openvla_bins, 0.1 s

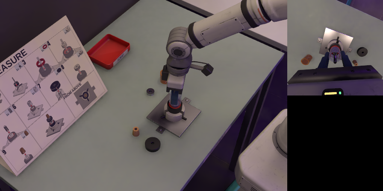R 101 0 1322, 0 65 76, -21 74 -63, 37. Base. Camera 1108, 0 -65 -76

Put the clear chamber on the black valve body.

128 129 129 128 128 128 73 128 128 128
